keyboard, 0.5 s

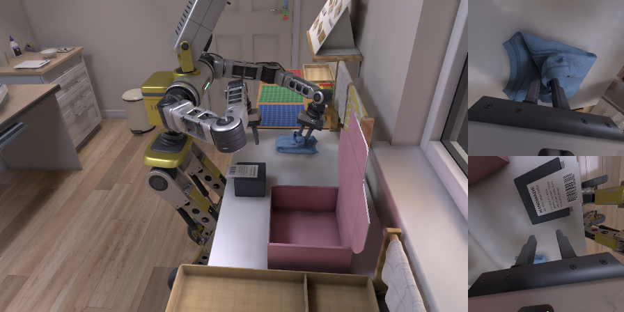R 20 648 1075, 17 98 -3, -96 17 20, 40. L 250 769 1282, -33 94 6, -93 -34 15, 22. Base. Camera 810, -3 55 83, 100 6 0

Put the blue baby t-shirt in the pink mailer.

L> d18 r18 s3 q2 l2 z13
